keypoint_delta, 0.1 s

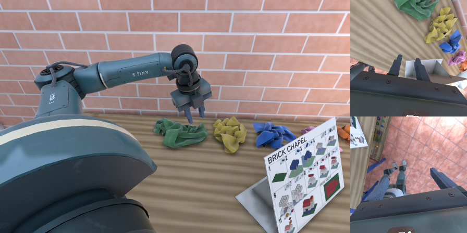R 420 167 -154, 0 100 0, 59 0 -81, 110. L 69 324 472, 23 95 19, 89 -29 36, 34. Base. Head 54 34. Camera 641, 0 57 82, 100 0 0

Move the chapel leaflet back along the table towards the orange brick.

L538505497513495493509498510
